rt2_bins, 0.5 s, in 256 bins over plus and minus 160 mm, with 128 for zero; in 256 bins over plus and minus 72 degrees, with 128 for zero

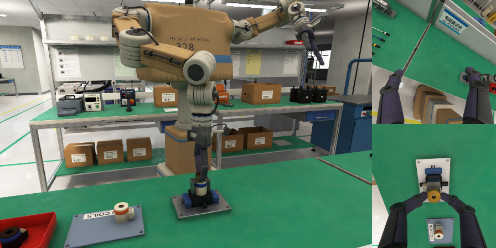R 431 -188 110, 0 0 -100, 95 -31 0, 24, tips 0 -21 146, 0 20 146. L 370 372 455, 60 -21 -77, 16 -91 37, 126, tips 0 75 146, 0 -74 147. Base. Camera 955 -515 419, -85 46 -25, 47 88 0

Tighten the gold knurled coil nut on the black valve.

0 129 128 129 128 128 187 179 128 114 131 128 145 132 128 128 128 128 128 128 0 128 128 128 128 128 128 128 128 128
